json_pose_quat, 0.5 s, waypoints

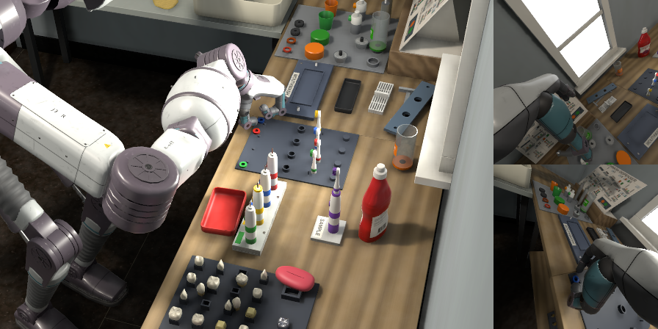R 462 328 1, 0 0 -100, 43 90 0, 14, tips 24 34 133, 26 82 135, 9 54 92. L 513 652 318, 0 0 -100, -100 0 0, 119, tips 21 13 152, 30 -130 154, 6 -130 154. Camera 1278 -934 1269, -41 60 -68, 83 55 -2
{"right": {"position": [0.462, 0.328, 0.001], "rotation": [0.000, 0.218, 0.976, -0.002], "gripper": 0.014, "thumb": [0.024, 0.034, 0.133], "index": [0.026, 0.082, 0.135], "middle": [0.009, 0.054, 0.092]}, "left": {"position": [0.513, 0.652, 0.318], "rotation": [0.000, -0.707, 0.707, 0.000], "gripper": 0.119, "thumb": [0.021, 0.013, 0.152], "index": [0.030, -0.130, 0.154], "middle": [0.006, -0.130, 0.154]}}

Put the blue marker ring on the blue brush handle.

{"right": {"position": [0.461, 0.328, 0.001], "rotation": [0.000, 0.218, 0.976, -0.004], "gripper": 0.007, "thumb": [0.024, 0.039, 0.133], "index": [0.027, 0.077, 0.135]}, "left": {"position": [0.513, 0.653, 0.318]}}
